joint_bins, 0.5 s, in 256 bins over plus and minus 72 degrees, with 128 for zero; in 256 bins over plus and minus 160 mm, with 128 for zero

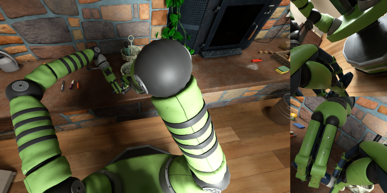R joints -66 46 -50 125 -15 -32 30, 612 26 161, 34 19 -92, 87 30 38, 18, tips 15 27 146, 23 60 143, 6 60 143. L joints 21 62 55 75 -20 93 -118, 591 81 171, -7 -24 -97, 89 43 -17, 20, tips 16 -25 147, 24 -60 145, 5 -61 144. Torso joints 76. Camera 47 -12 762, 61 -10 -79, -17 -99 0

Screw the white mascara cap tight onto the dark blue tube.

167 115 177 104 103 185 128 6 128 128 128 128 128 128 128 128 128 125 114 125 148 110 109 131 11 128 128 128 128 128 128 128 128 128 128
